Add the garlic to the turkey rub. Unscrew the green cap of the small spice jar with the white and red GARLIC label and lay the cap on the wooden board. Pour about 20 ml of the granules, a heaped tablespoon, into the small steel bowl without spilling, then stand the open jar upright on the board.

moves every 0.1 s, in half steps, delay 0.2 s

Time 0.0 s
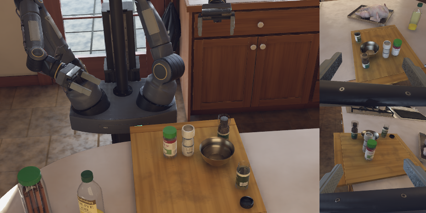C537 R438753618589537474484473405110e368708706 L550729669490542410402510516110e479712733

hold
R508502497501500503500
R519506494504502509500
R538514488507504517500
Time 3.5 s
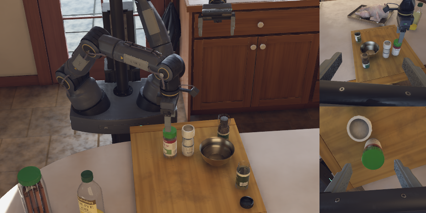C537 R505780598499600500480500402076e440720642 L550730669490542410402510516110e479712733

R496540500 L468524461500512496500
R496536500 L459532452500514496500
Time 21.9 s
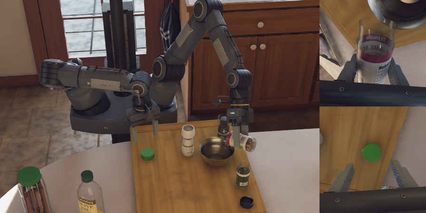C537 R481793597504600495409502459069e402734617 L565787573500579439558550564049e542708677

R460470518473510478500
R458468517471508477500
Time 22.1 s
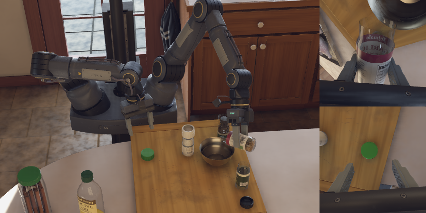C537 R477787599512598485408505462069e394728622 L565787573500579439558550564049e542708677

R458466517473508478500
R458466517471508477500e432464586
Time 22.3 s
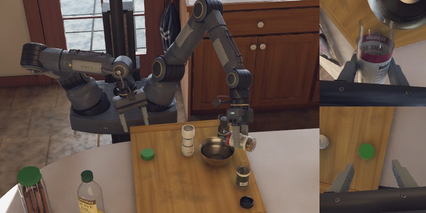C537 R473784600519595474407509465069e385723629 L565787573500579439558550564049e542708677

R458466517471510477500
R459466515473510478500
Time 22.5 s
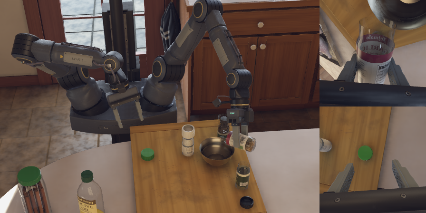C537 R469781602527589464407514466069e377719638 L565787573500579439558550564049e542708677

R463468515476508481500
R470476514480504486500
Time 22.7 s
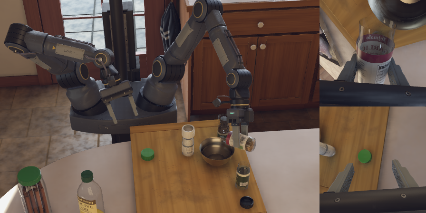C537 R464777603533582453407519468069e370714649 L565787573500579439558550564049e542708677

R481486511489502490500
R489494504496502496500
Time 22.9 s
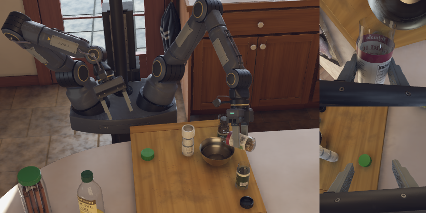C537 R460773605537574444408523469069e366710662 L565787573500579439558550564049e542708677

hold
hold
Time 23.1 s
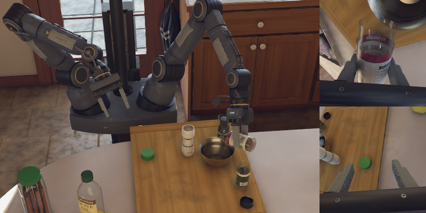C537 R458772606540570441409525469069e366708671 L565787573500579439558550565049e542708677

hold
L496496503496500496500
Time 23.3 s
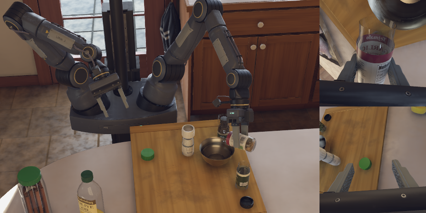C537 R458772606540569440408526469069e366708672 L565787573500579439558550565049e542708676

L496494504492500489500
L495492506488500483500
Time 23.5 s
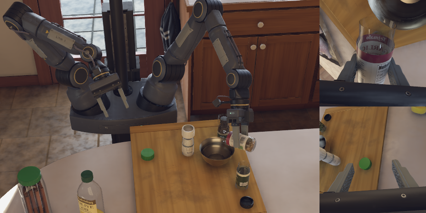C537 R458772606540569440408526469069e366708672 L565787573500579439558550565049e542708677

L493490505486500479500
L493488505483500480500
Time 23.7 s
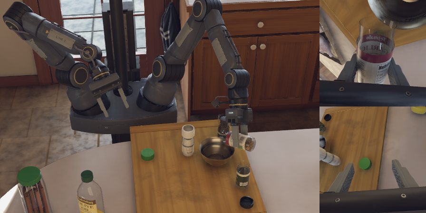C537 R458772606540569440408526469069e366708672 L565787573503577437560549563049e541707678

L493490505485500481500
L496492504489500486500
